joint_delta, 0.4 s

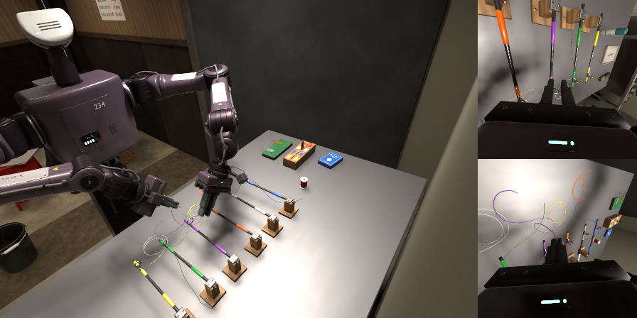R joints 95 40 -103 117 -41 0 -17, 435 40 973, 12 61 -78, -10 79 60, 1. L joints 96 43 -102 90 -52 28 143, 546 76 978, 0 -60 -80, -3 -80 60, 14. Torso joints 729. Base. Camera 1033 -231 1545, -59 58 -57, 74 67 -9

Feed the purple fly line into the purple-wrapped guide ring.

R468478465432542505446503 L465492498506530482507500 T499 B500500500
